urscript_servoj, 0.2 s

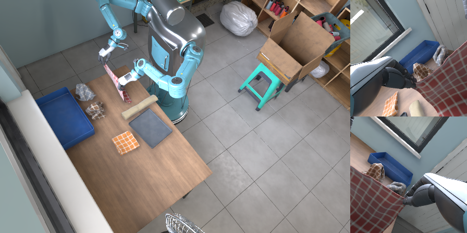R joints 121 40 -119 133 39 -73 111, 494 -133 197, 21 8 -98, 98 -4 20, 0, tips 13 43 125, 17 51 125, 3 49 125. L joints 113 35 -111 128 38 -74 106, 503 90 192, 20 -10 -97, -98 4 -20, 0, tips 17 -41 126, 26 -47 125, 5 -47 125. Torso joints 256. Base. Camera 932 908 1505, -39 -31 -87, -78 61 13
servoj([2.1032, 0.7031, -2.0815, 2.3251, 0.6855, -1.2715, 1.9340]) # right
rq_move(255) # right
set_thumb([0.013, 0.043, 0.125]) # right
set_index([0.017, 0.051, 0.125]) # right
set_middle([0.003, 0.049, 0.125]) # right
servoj([1.9685, 0.6194, -1.9454, 2.2390, 0.6715, -1.2862, 1.8457]) # left
rq_move(255) # left
set_thumb([0.017, -0.041, 0.126]) # left
set_index([0.026, -0.047, 0.125]) # left
set_middle([0.005, -0.047, 0.125]) # left
set_torso([0.256])
set_base([0.000, 0.000, 0.0000])

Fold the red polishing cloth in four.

servoj([2.1694, 0.7212, -2.0307, 2.3811, 0.8358, -1.3008, 1.8999]) # right
set_thumb([0.018, 0.066, 0.116]) # right
set_index([0.019, 0.037, 0.119]) # right
set_middle([0.004, 0.043, 0.122]) # right
servoj([2.0271, 0.6347, -1.8939, 2.2975, 0.8131, -1.3266, 1.8211]) # left
rq_move(254) # left
set_thumb([0.017, -0.067, 0.116]) # left
set_index([0.019, -0.036, 0.119]) # left
set_middle([0.005, -0.040, 0.122]) # left
